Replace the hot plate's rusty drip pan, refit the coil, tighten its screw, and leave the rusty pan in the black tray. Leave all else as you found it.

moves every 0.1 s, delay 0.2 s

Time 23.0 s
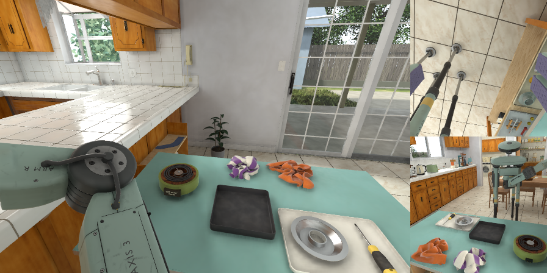C523 R390583258500600500495500600120e456546314 E492524

hold
E492510
E474532
E454556
E445566
E456553
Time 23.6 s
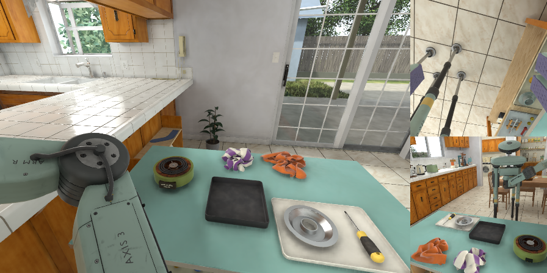C529 R388581249500600500487500599120e449543311 E487529

hold
hold
hold
hold
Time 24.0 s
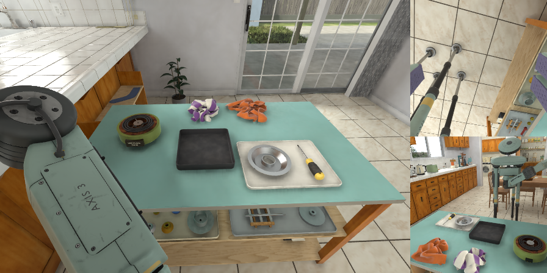C539 R386577234499600500472500596120e437539304 E478540

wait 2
R503502516501499501500
R507504534503499501500
R510507551504498501500
R511508559505497501500
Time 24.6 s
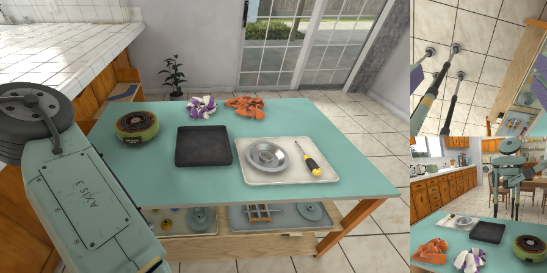C540 R386577238499600502471498596120e441540308 E478540

R512508563506497502500
R512508563506498502500
R513508564506497501500
R513508564506497501500e547501518
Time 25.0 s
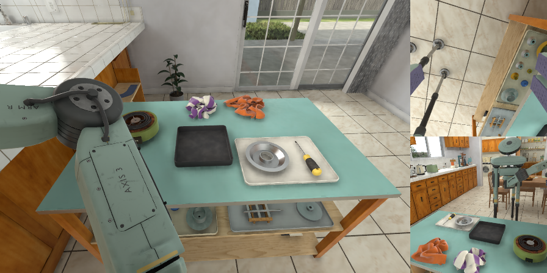C540 R391580262496600509468491594120e457545321 E478540

R512508564506498501500e548499515
R512508565507498502500e543507514
R512509563506497502500e539513513
R512509565506497501500e544502507
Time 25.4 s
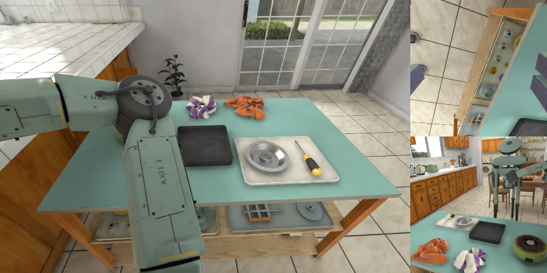C540 R397584289493598516465483592120e476547328 E478540

R512508564507497501500e542496502
R513507564507498501500
R512508563506498502500
R512508563506498502500
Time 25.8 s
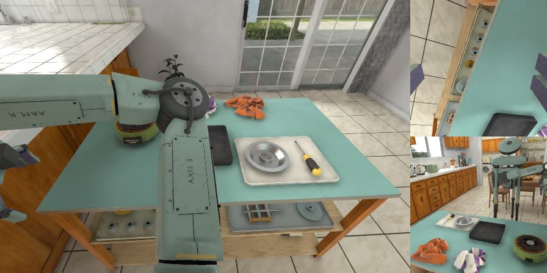C540 R402587317491596525461474588120e493549330 E478540

R512508564507497501500
R512508564507497501500
R511509565507498502500
R512508564507498502500
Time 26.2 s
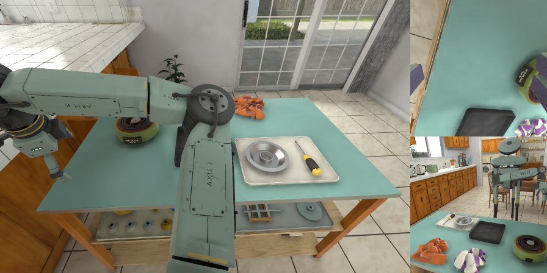C540 R408591344488594532458466584120e504554331 E478540

R512508563506497502500
R511507562506497502500
R509507554506498501500e505512502
R507505541505499501500e502510502
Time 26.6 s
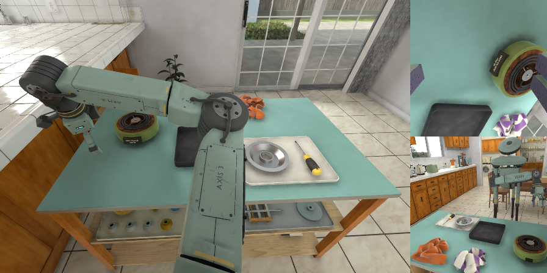C540 R413594371485591539456458579120e510559331 E478540

R503503524
R500501508
R499500500501500500500
hold
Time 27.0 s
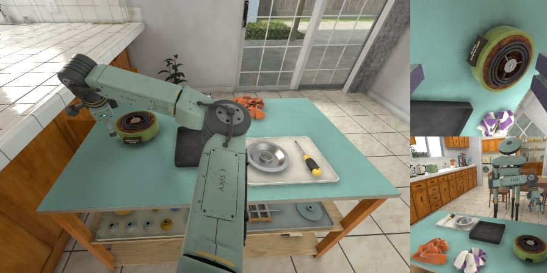C540 R416596385483589543455454577120e510562332 E478540

R500499500
R499495500e500495500
R499487500e500487500
R499479500e500480500
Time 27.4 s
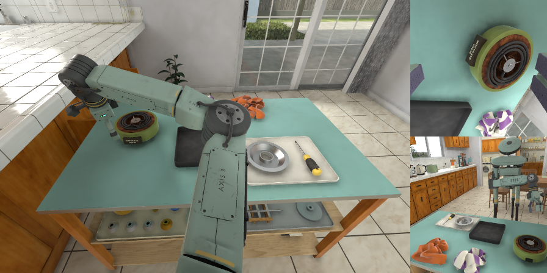C540 R416596385484588544455454576120e510561331 E478540

R500475500e500477500
R500475500e500476500
R500480500e501478500
R500489499e501487500
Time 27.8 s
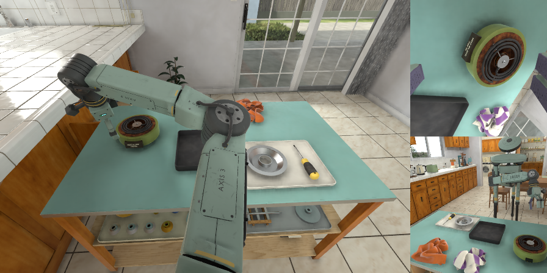C540 R416596385483588544455454576120e510560332 E478540

hold
hold
hold
hold
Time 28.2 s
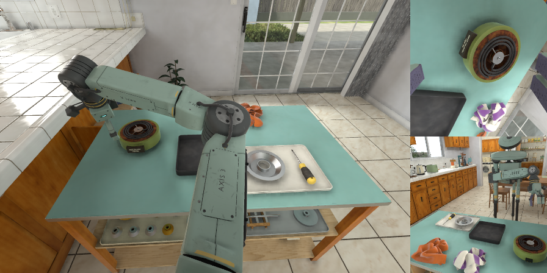C540 R416597385483588544455454576120e510562332 E478540

hold
B503502498
B511508494
B522517487
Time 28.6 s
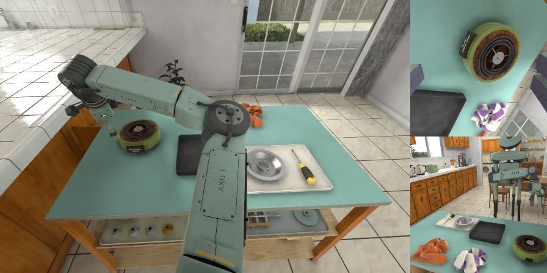C540 R416596385483588544455454576120e510562332 E478540

B533525480
B541531476
R500500501 B547535472
B549536471
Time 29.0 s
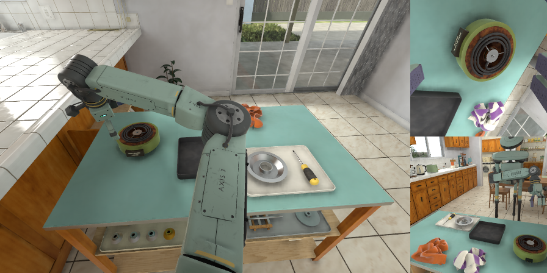C540 R416596385483588544455454576120e509562333 E478540

B548535472
B543532474
B535527478
B525519485
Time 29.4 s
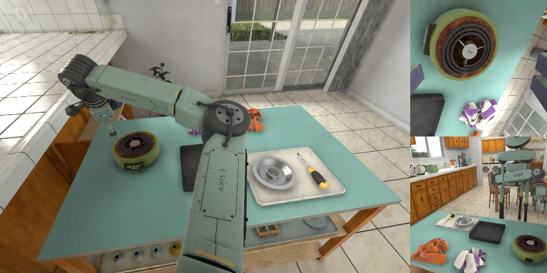C540 R416596385483588544455454576120e509562333 E478540

B514510492
hold
hold
hold
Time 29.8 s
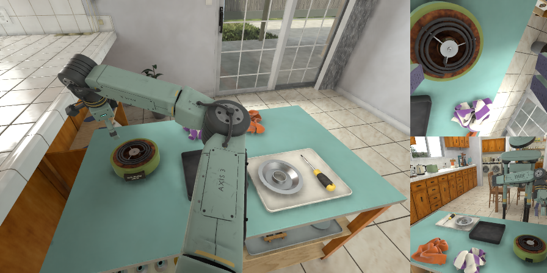C540 R416596385484589543455454576120e511561331 E478540

hold
hold
hold
R516502499499504502460
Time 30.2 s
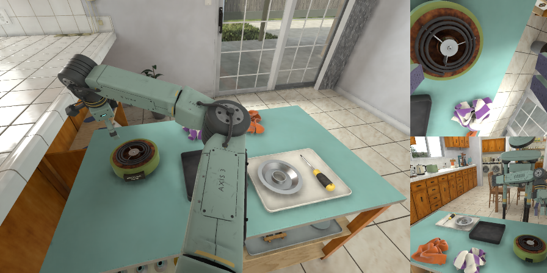C540 R416596385483588544455454576120e510562332 E478540

R533506498498508504460
R550508497498512505460
R559510496498514505460
R563511495499516504460
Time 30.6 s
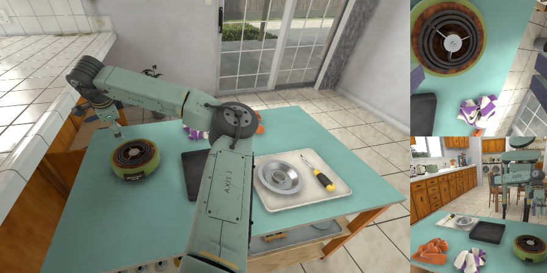C540 R425598385484588544462453580114e522564329 E478540

R564511495499516503460
R565511495499517502467e546512475
R564511496500516502500
R564511496500516502500
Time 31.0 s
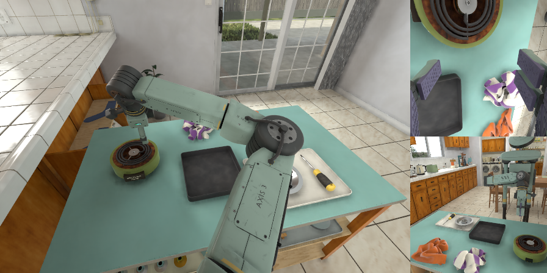C540 R452602382488588546484452586079e543568319 E478540

R565511496499517502500
R564511496499517502500
R565511495500517502500
R563511495500516502500
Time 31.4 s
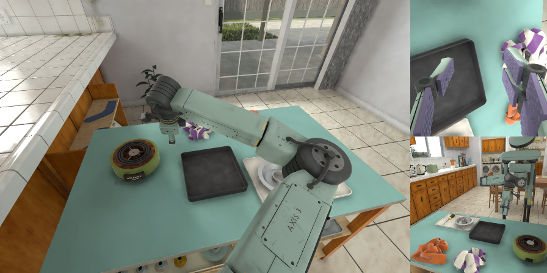C540 R479607380497588548508452587060e560573305 E478540

R564511496500517502500e526514465
R562510496500516502500
R564510495500516503500
R565510495499516504500
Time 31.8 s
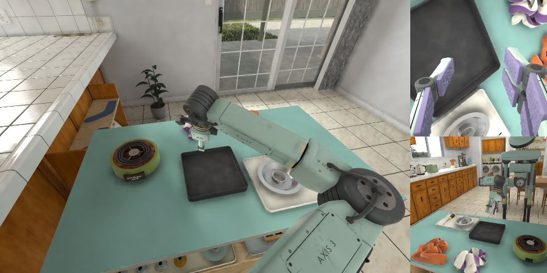C540 R506612378505587548530452583060e571579289 E478540

R565509495498516507500
R564509496497516508500
R564508496497516508500
R564508495497516508500
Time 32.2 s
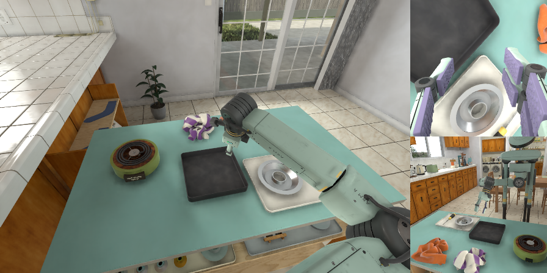C540 R533616376508589545552457574060e578584274 E478540

R564508495498516508500e505511480
R563508495498516508500e504510482
R563508495498515507500e503507486
R564507495498515507500e502503490
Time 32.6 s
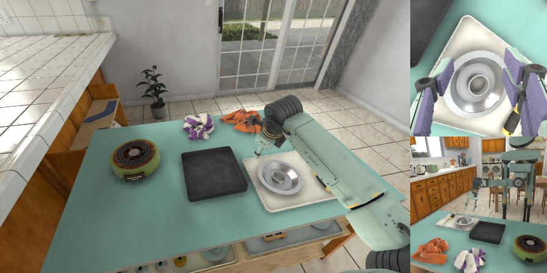C540 R560619374507591540572468561060e580588265 E478540

R563508495498515507500e500504498
R564508495497516508500e499501501
R562509495497516508500
R562512496498515509500
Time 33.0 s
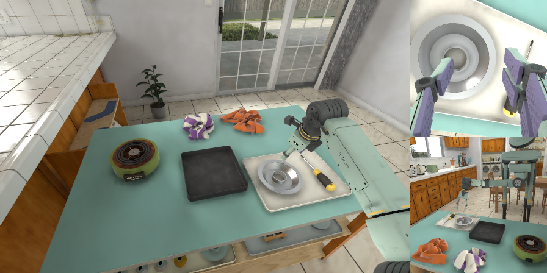C540 R587623371504593535587479544060e580590263 E478540

R561515496498515510500
R551517496498512509500
R538515498498509507500
R520509500499505504500
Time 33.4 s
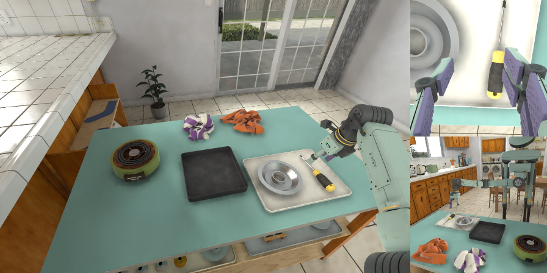C540 R613628369497595531597495524060e579588270 E478540

R506503501
hold
hold
R501512497
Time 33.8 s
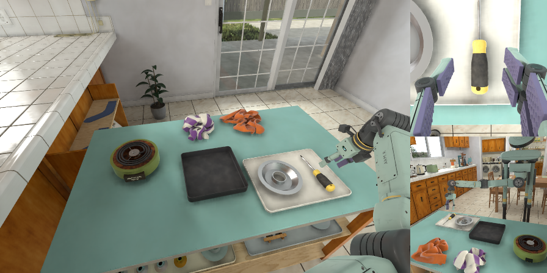C540 R620632369493595530598501519060e578588274 E478540

R502524493
R502534490
R502535490500499500500
R502530493
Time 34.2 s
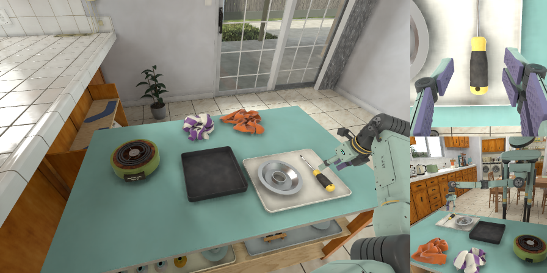C540 R621638367494595530598500519060e578593271 E478540

R501522496
R500516499
R500514499
R500509500
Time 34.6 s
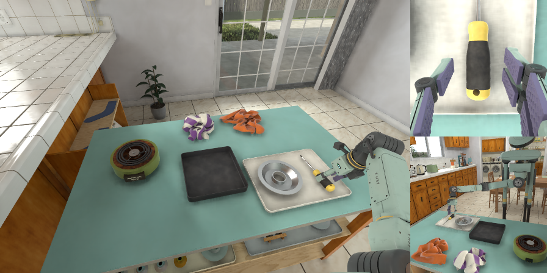C540 R622650364494595530598500519060e578598269 E478540

R500503500
hold
R500500500500500500460
R500500500500500500460
R500500500500500500460
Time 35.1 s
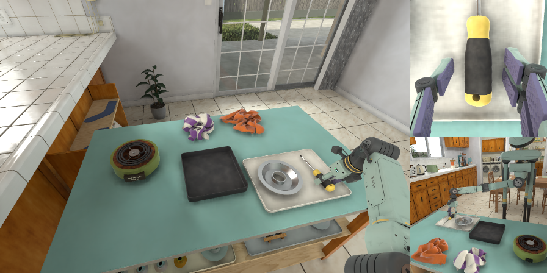C540 R622653364494595530598500519060e577599269 E478540

R500500500500500500460
R500500500500500500460
R500500500500500500461
hold
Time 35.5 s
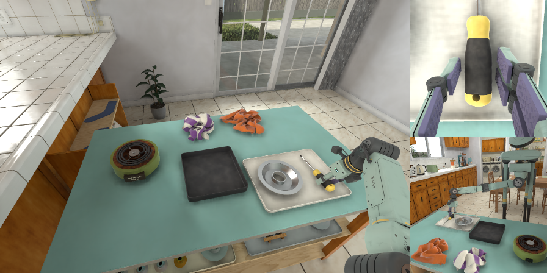C540 R622653364494595530598500519034e577599269 E478540

hold
hold
hold
R500485500
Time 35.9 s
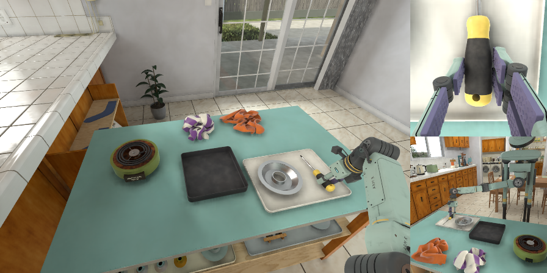C540 R622653364494595530598500519032e577599269 E478540

R499470500
R494459501500498499500
R486459502499497497500
R470460504498493495500
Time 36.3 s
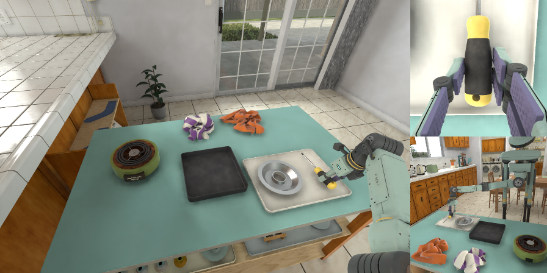C540 R621645364494595530598500520032e579594268 E478540

R455464505496490493500e503488494
R445472506495487492500
R442479507494486492500
R441485507494486492500
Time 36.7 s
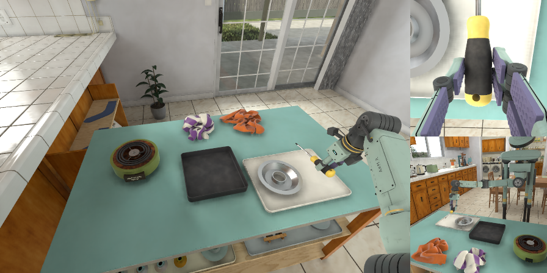C540 R607628366500597526595492531032e580588266 E478540

R440487508494486492500
R439488508494485493500
R439488507493485493500
R438488508493485492500
